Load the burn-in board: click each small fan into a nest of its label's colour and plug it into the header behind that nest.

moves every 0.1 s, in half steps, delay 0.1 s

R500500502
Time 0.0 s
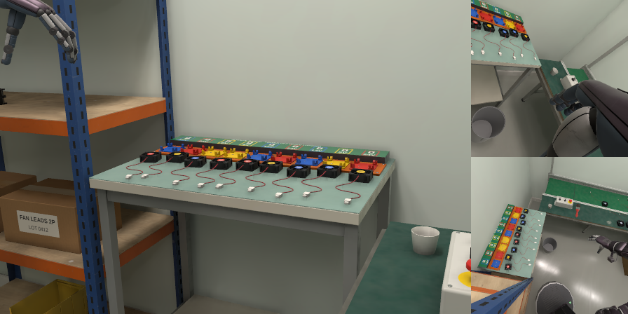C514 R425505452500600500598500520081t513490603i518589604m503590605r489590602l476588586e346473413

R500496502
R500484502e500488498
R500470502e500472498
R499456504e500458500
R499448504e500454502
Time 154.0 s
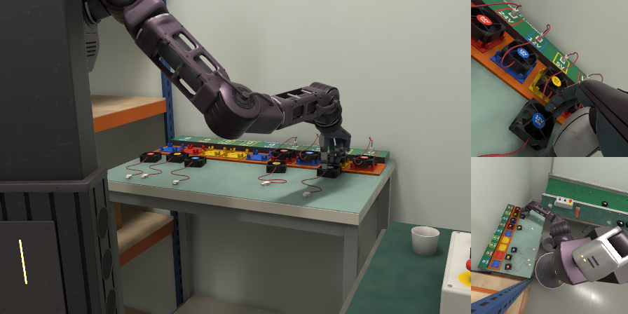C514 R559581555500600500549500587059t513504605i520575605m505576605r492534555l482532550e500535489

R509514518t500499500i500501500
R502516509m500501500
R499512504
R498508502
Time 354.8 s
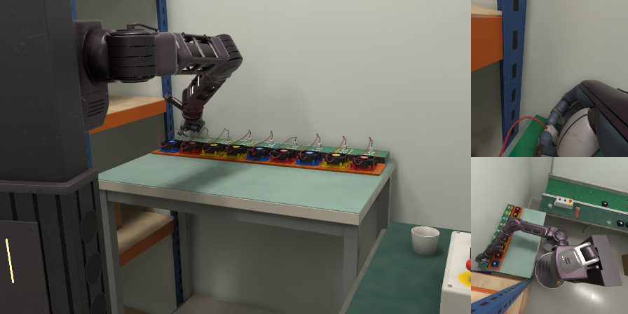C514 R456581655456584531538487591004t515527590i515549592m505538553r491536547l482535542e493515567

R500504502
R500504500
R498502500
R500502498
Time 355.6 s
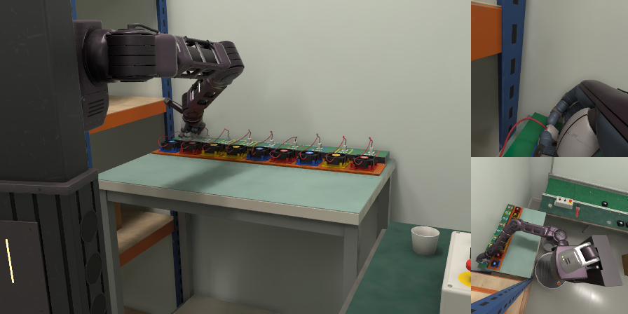C514 R456582655456584533539485591004t515527590i515549591m505538553r491536547l482535542e493517567

R496496497507500516500
R496498497505500513500
R496498497
R496500497
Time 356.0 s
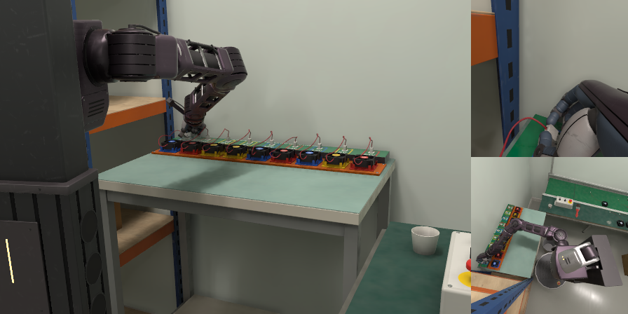C514 R456582655450579535540485590004t515527590i515549592m505538553r491536547l482535542e496521564

R498502498
hold
R500502498
hold
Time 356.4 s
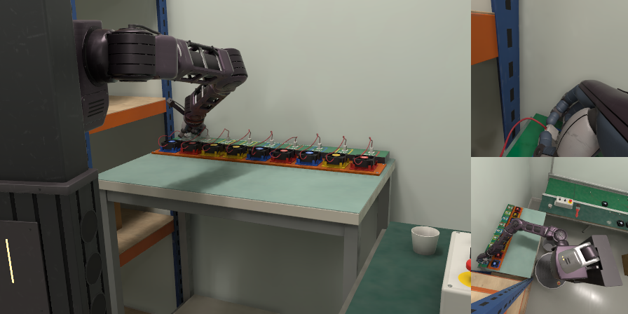C514 R456582655450579535540485590004t515527590i515549592m505538553r491536547l482535542e496522564

hold
R500500498
hold
hold
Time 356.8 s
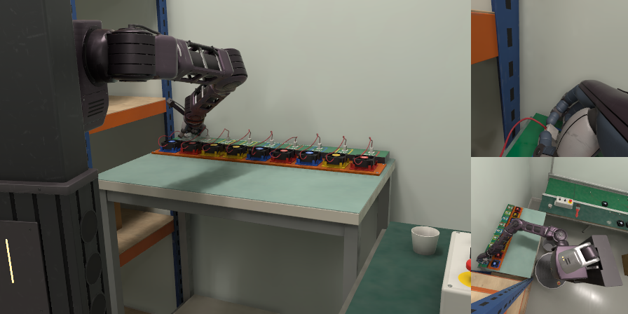C514 R456582655450579535540485591004t515527590i515549592m505538553r491536547l482535542e496522564

R502500498
R505502497
R507500495
R507498493
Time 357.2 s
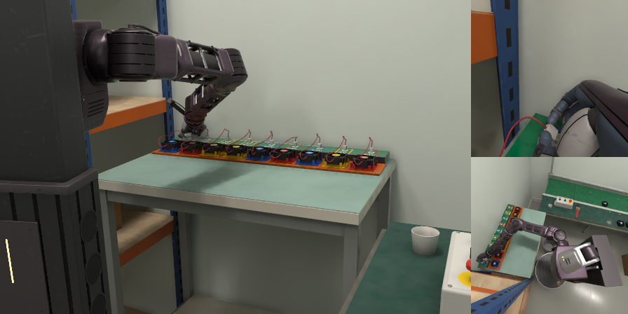C514 R457582654450579535540485591004t516527590i515549592m505538553r491536547l482535542e496522564

R509496494
R509496494e507494493
R511498494e505492497
R511500494
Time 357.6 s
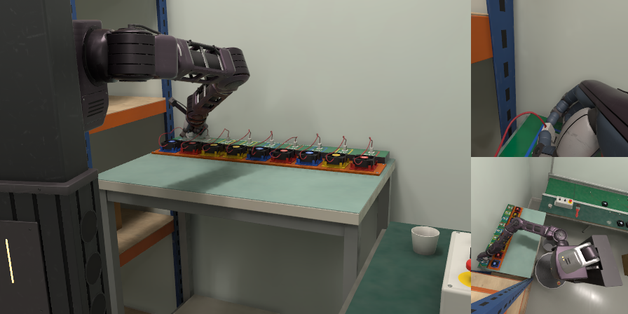C514 R458581654450579535540485590004t516527590i515549592m505538553r491536547l482535542e497520563

R507502495499502496500
R500500498496502491500
R496500499496502489500
R496500499496502489500
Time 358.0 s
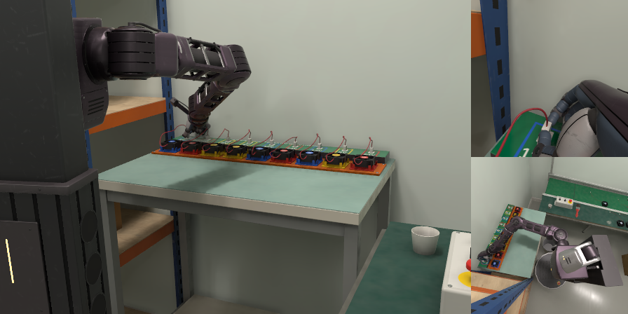C514 R460582653453582534540485590004t516527590i515549591m505538553r491536547l482535542e497518564

R496502499
R496504499
hold
hold
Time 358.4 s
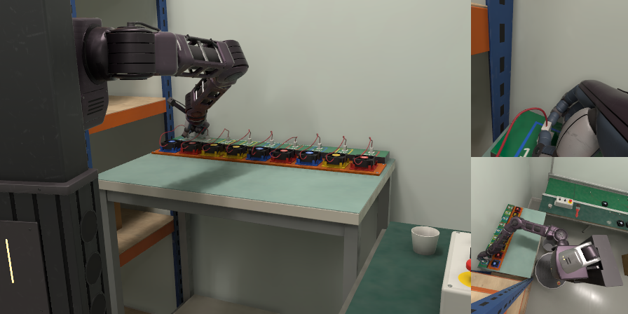C514 R460582653457584534540484590004t516527590i515549591m505538553r491536547l482535542e496517565

R498504500497498504500t500513493i503488493m500500501r500500501l500500501
R500502500496496507500t501521487i504481487
R500502498496498507500t502524484i505478483
R498504498t502525483
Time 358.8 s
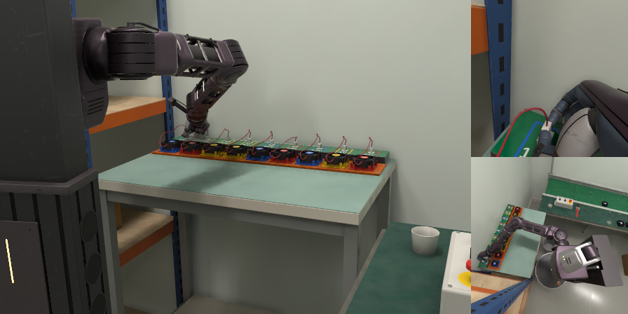C514 R460582653454583532539487591003t516527590i515549591m505538554r491536548l481535543e496516565

Ri505477482m500500499r500501499
R496506499502500500500
R496512499502500498500l501500499
R496516499504500499500
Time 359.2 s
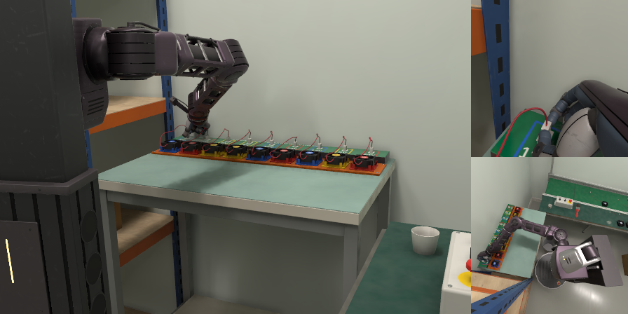C514 R460582653453582533540487591003t516528591i516549592m505538553r491536547l481535543e496517564

R496518499
hold
hold
R496508499498498502500
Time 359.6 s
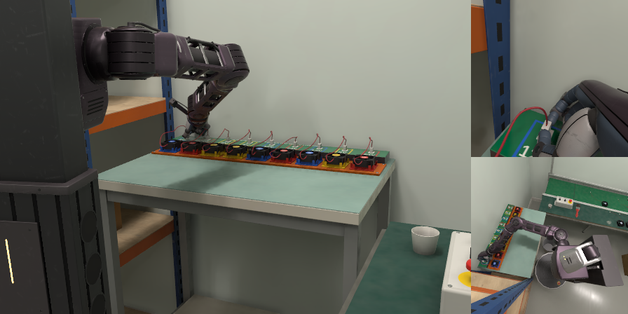C514 R460582653454582534540485590003t517528590i516549592m505538553r491536547l482535542e497519564

R498504500495498503500
hold
R496506499
R496512499502500500500
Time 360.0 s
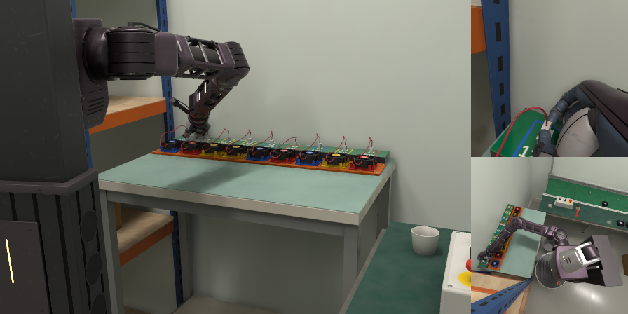C514 R460582653452582532539487591003t516528591i516549592m505538553r491536547l482535542e497518564

R494516499504500499500
R494520499
R494522501502498498500
R496524501
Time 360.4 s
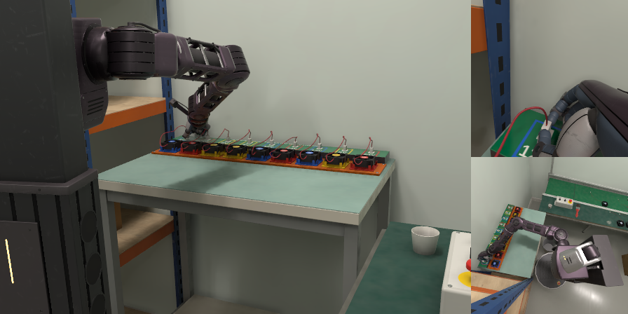C514 R460583653453581535539484591003t517528590i516549592m505538553r491536547l482535542e497521563

R494518499
R496514497
hold
R496508499t500523484i505476480
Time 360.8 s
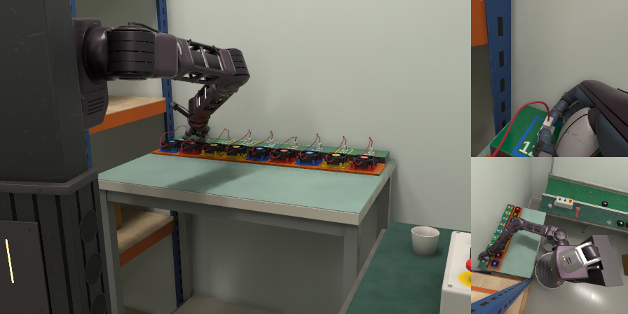C514 R460584653453581535539484591002t517529590i515549592m505538553r491536547l482535542e497522563

R496502499
R496500499
hold
hold
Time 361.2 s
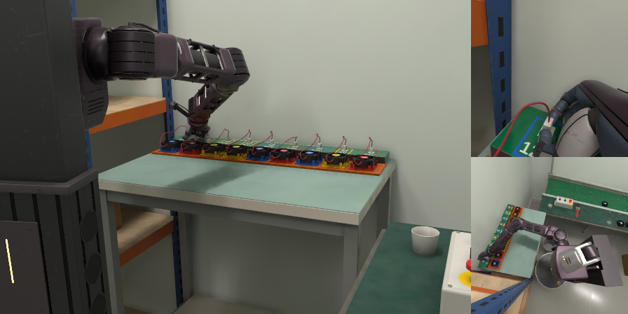C514 R460584653453581534539484591002t516529590i516549592m505538553r491536547l482535542e497521563

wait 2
R496502499t501514492i503484490
R494500499t500501499i500498499
R494498501498500502500t500498500i500502500
R494496501t500496500i500504500
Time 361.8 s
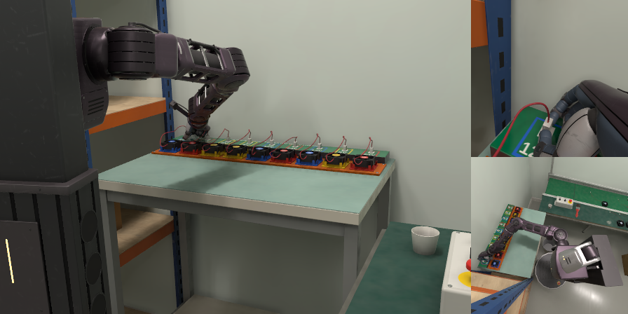C514 R460584653453581534539484591003t516528590i515550592m505538553r491536547l482535542e497521563

R494494501t500495500i500505500m500500502r500500501l500500501
R494488501t499496500i499504500m500500505r500498503l500499503
R496478499t499499500m500498506r500498506l500498505
R498470500i499500500m500499506r500499503l500499503
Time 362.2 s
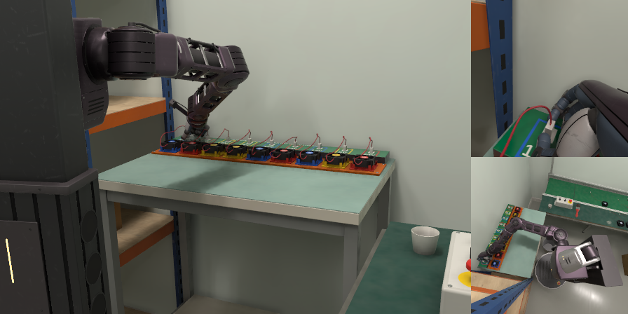C514 R459582653452581533539485591010t515523590i515555592m505537556r491535549l482534544e497519564

R500476498m500500504r500500502
Rt500501500m500501503r500500502l501500501
R498498498m500500502
Rl500500501
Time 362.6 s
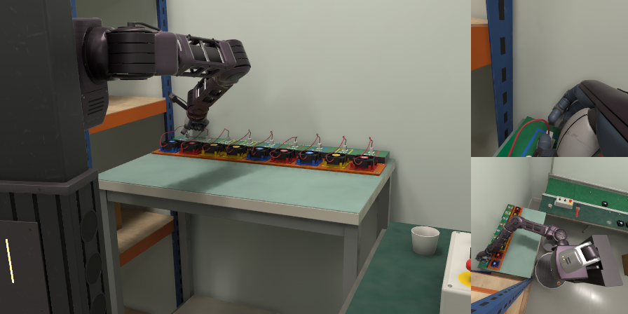C514 R459579653452581534539485591009t515524590i514555592m505536562r491534553l482533548e498516564

Rr500500502l500500501
Rt500504500i501494499r500499502l500500502
R499498496
R499498494i501495500
Rt500502500i501495500
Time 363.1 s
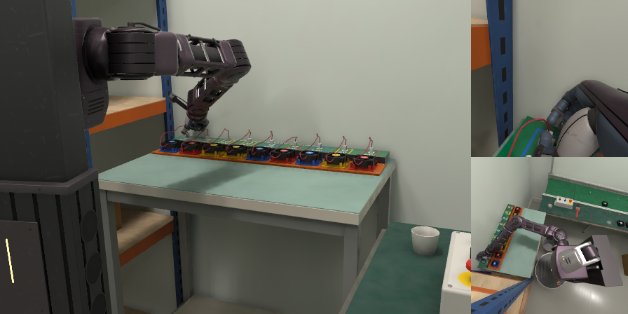C514 R459579653452581534539485591002t515528590i515549591m505536562r492533555l482533550e498516563

R498500498i500495500
Rt499497500i500495500e498492502
Rt500499500i500499500
Rt500504499i501497498m500500499r500500499
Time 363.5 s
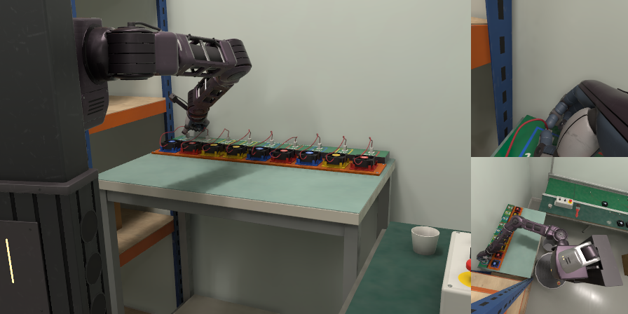C514 R459579653452581534539485591001t515527590i516545592m505536562r492533555l482533550e498516564

Rt500505500i501495499m500501500r500501500
Rt500505500i501496499
Rt500504500i500496499m500500501r500500501
Rt500504500
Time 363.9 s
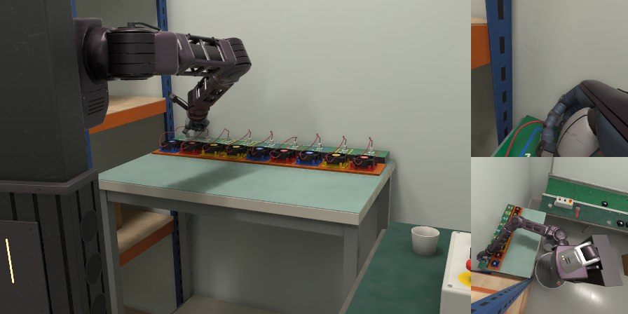C514 R459579653452581534539485591000t515532590i516542592m505537562r492534555l482533550e498515564

Rt500504500
Rt500505500
R498500500i500499499
R497502504t500503498i501496498m500500499r500500499
R499508504t501507496i502492495m500500498r500500498l501500499
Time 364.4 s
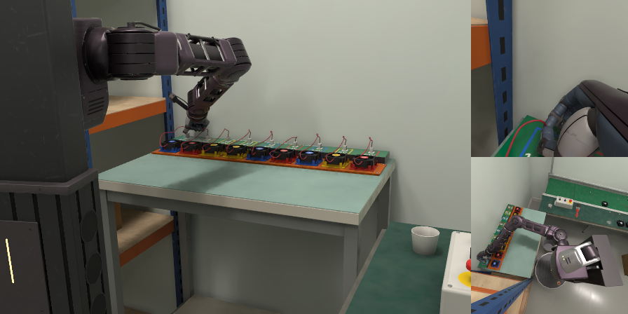C514 R459579653452581534539485591000t514535592i516543592m506537563r492534556l482533550e497516564

R499514504t502510493i503489492m500500497r500500497l501500498
R498520502m500500497
R498526500m500500497r500500498l500500498
R498530500m500500497r500500498l500500498
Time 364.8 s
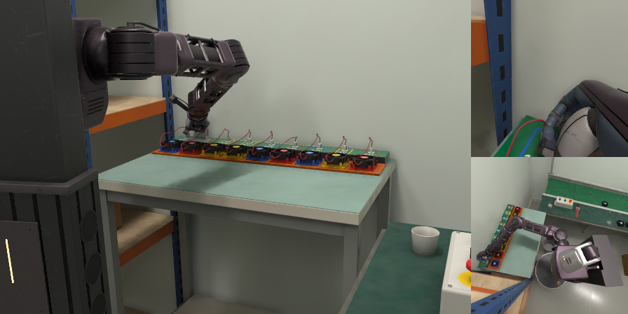C514 R459580653452581534539485591000t515534590i516542591m506537559r492534553l482533548e497518564

R498530500i502490494r500500498
R496530501m500500497r500500498l500500498
Rr500500498
R498518502m500500498r500500498l500501498
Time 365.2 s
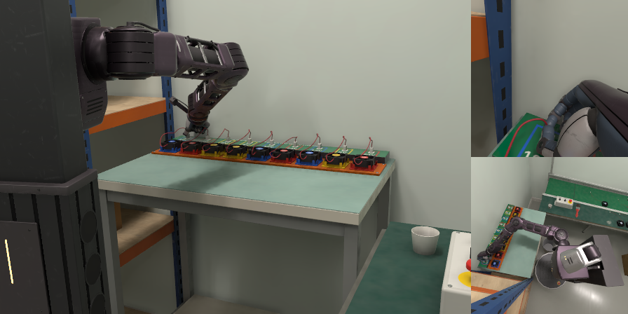C514 R459581653452581535539484591000t515534589i516542590m506537556r492533551l482533546e496519564

R498506502m500500498r500501498
R498500502l500501498
R498496502m500501498r500501499
R498496502r500501499l500501499
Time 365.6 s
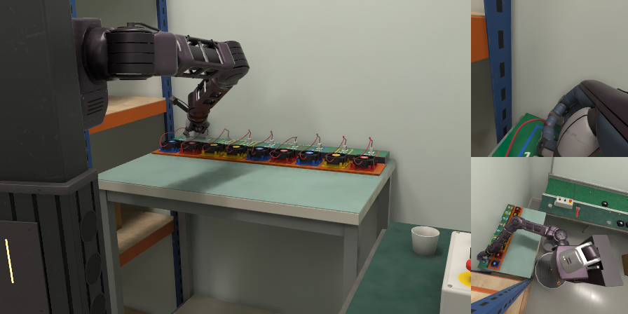C514 R459580653452581534539485591000t515534590i516541591m506537554r492534548l482535543e497517564

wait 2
Rr500501499
hold
R498498500t501509495i502492495m500500501r500501500
R498494500t500502498i500500498m500499504r500499501l501498502
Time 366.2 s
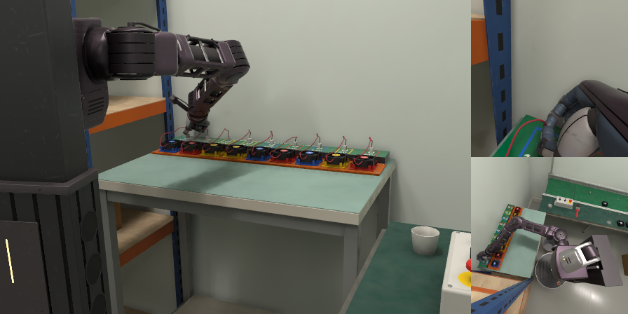C514 R459580653452581534539485591000t515534590i516541591m506538553r492536547l482535543e497517564

R503482496t500494500i499510500m500499505r500499504l500499504
R511464488t500491501i499513500m499499508r500498507l500499504
R511460484t500491500i498512501l500499503
R507478487t500495500i499505501m500500504l500500502
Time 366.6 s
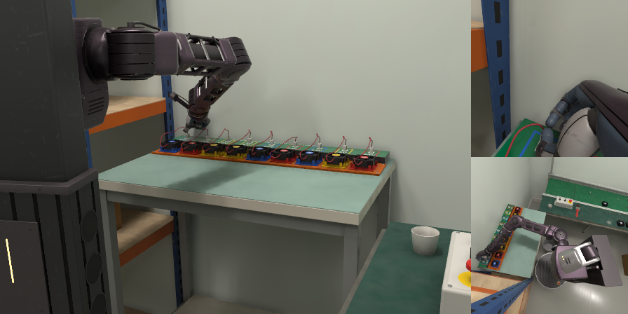C514 R461575652452581534539485591004t515527591i515552591m505536560r492534553l482534547e500512562

Rr500500502l501499503
hold
Rl500500501
R496494497l500500501
